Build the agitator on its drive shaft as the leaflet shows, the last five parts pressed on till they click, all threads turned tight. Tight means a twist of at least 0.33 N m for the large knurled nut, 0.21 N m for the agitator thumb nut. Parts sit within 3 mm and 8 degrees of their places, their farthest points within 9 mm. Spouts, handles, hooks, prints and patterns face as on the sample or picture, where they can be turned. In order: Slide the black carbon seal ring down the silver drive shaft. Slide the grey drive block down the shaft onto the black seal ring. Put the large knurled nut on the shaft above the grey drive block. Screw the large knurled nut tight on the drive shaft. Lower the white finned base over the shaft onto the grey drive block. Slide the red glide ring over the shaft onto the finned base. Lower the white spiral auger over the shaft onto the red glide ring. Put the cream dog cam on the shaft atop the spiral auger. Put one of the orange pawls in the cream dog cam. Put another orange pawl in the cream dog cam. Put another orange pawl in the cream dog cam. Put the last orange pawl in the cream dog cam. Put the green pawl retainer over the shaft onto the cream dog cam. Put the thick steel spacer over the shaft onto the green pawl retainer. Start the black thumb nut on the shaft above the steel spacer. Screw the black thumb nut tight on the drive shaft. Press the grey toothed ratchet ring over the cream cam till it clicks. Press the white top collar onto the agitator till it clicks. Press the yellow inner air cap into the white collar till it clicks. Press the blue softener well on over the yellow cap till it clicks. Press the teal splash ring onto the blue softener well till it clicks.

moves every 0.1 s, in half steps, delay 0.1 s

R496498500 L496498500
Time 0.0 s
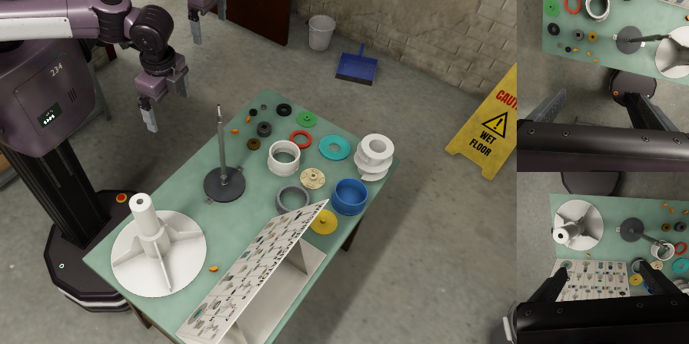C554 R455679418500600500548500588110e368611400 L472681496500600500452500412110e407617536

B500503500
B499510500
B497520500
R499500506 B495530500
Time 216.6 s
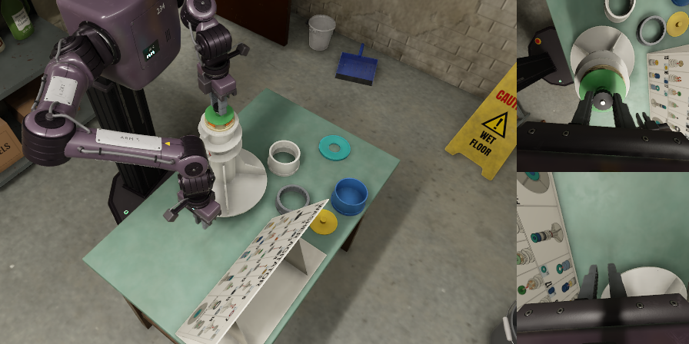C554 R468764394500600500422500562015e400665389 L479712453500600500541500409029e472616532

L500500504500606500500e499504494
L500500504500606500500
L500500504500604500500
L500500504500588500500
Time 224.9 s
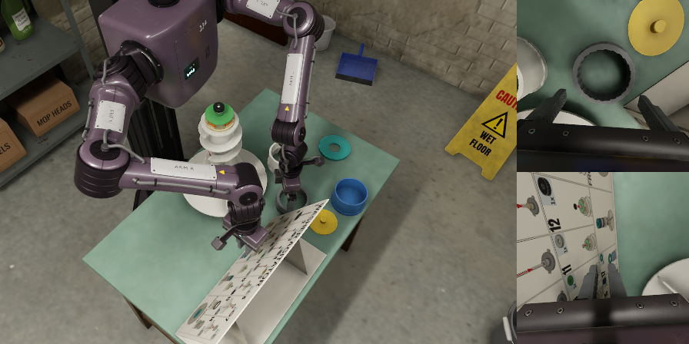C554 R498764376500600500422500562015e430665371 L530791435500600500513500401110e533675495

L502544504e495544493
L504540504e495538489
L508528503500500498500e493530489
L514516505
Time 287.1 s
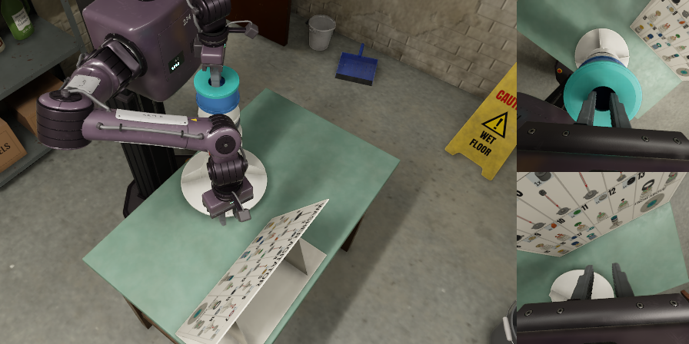C554 R488737383500600500415500448028e416647383 L479689453499600499496499400021e494613532

L499500506
L497498506
L497496506
L497494506
hold
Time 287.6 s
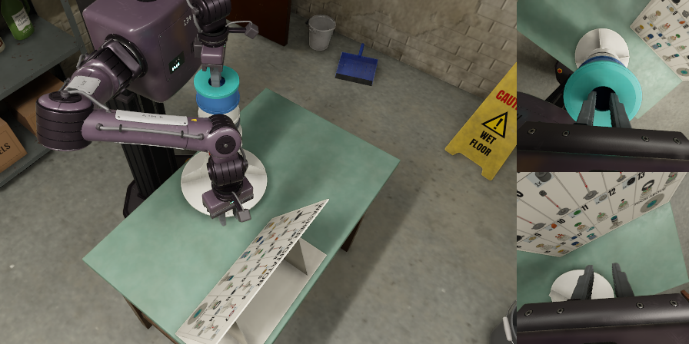C554 R488737383500600500415500448028e416647383 L479689453500600499496499400021e494613533

hold
L500496504
L500500504502500498490
hold
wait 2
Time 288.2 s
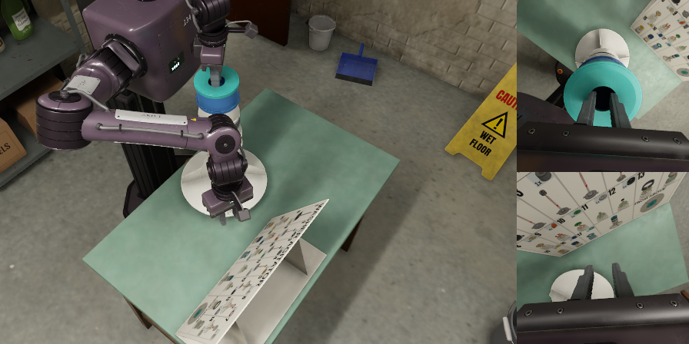C554 R488737383500600500415500448028e416646383 L479689453500600500496500400013e493612532

hold
L498500504
L498498504
L500484504
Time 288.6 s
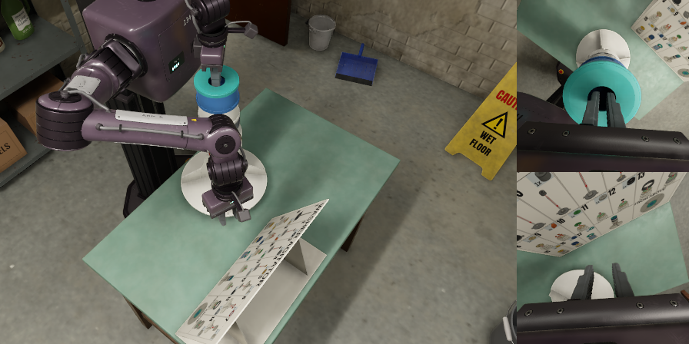C554 R488737383500600500415500448028e416647383 L478688453500600500496500400011e493612532

L499470506
L501456512
L506450525
L515458550
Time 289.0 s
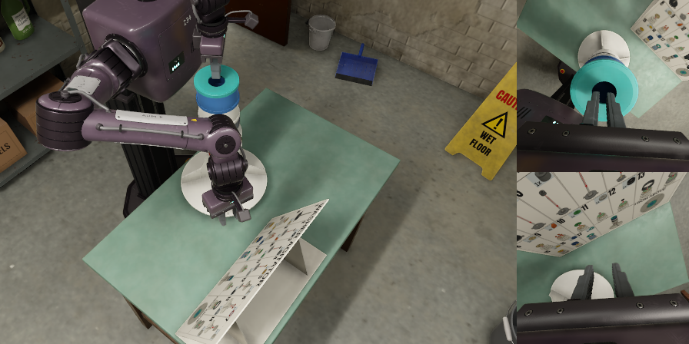C554 R488737383500600500415500448028e416647383 L479680456500600500496500400011e488610536

L525472575
L528480585
L525482579500500500540
L517488556500500500540
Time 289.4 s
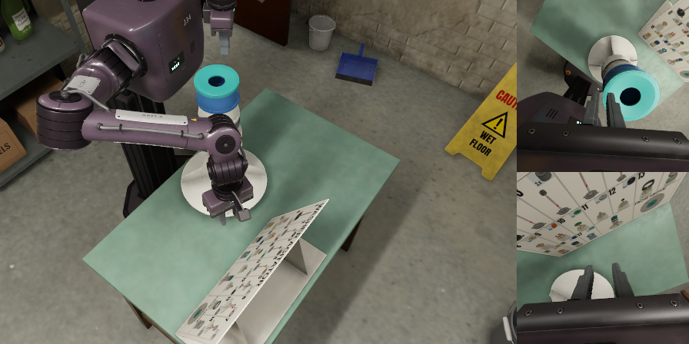C554 R488737383500600500415500448028e416647383 L485674472500600500496500400011e489609553

L509494533500500500540
L503496514502500500540
L499498506502500500540
L498500504500500500540
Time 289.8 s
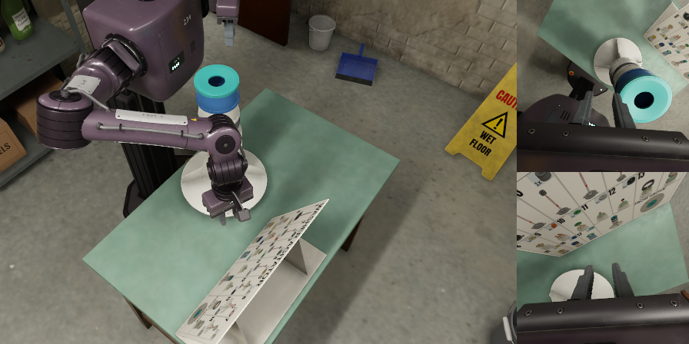C554 R488737383500600500415500448028e416647383 L487674476500600500496500400044e488609557

L500500504500500500537
hold
hold
hold
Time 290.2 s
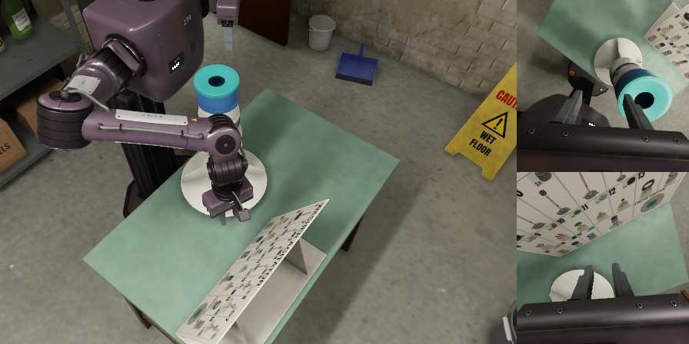C554 R488737383500600500415500448028e416647383 L487674476500600500496500400076e488609557

hold
hold
hold
hold
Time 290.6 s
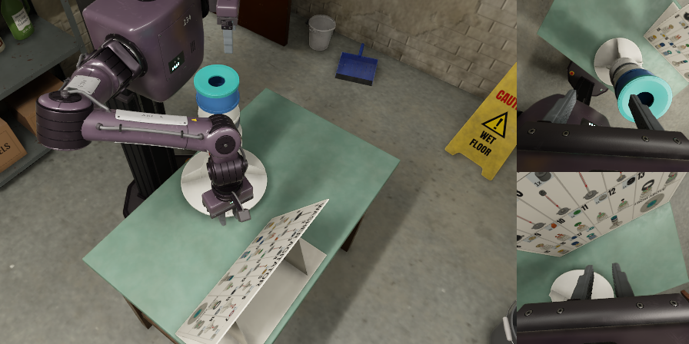C554 R488737383500600500415500448028e416647383 L487674476500600500496500400081e488609557

hold
hold
hold
hold
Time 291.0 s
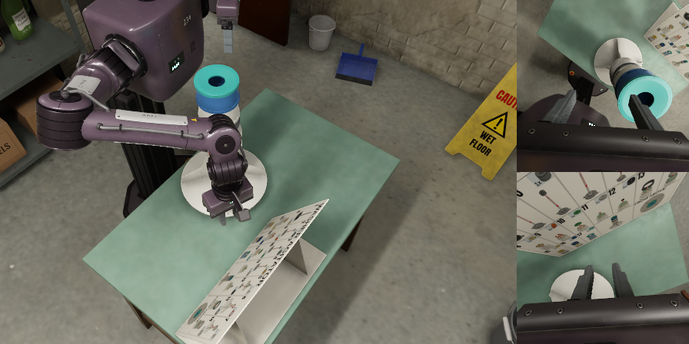C554 R488737383500600500415500448028e416647383 L487674476500600500496500400081e488609557

done
